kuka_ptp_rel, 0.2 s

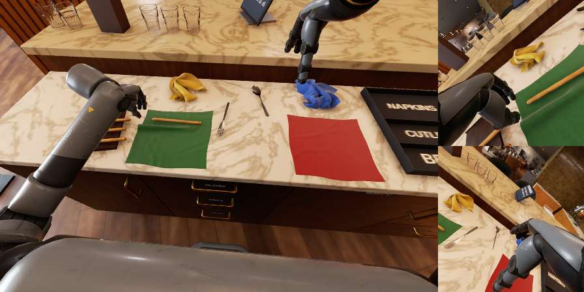R joints 68 67 -29 112 -109 100 -129, 504 -136 317, 0 0 -100, 100 0 0, 96, tips 17 -13 122, 29 106 123, 6 107 125, -18 107 121. L joints 9 46 -7 118 33 -79 29, 564 334 71, 1 0 -100, -100 -4 -1, 26, tips 17 -26 123, 25 -68 125, 6 -68 125, -15 -69 121. Torso joints 706. Base. Head 5 56. Camera 121 6 529, 56 5 -83, 8 -100 0

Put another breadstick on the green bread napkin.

L: PTP_REL {A1 -2.72, A2 1.49, A3 4.87, A4 -1.58, A5 2.62, A6 1.40, A7 -2.49}
L: GRIP(26.1)
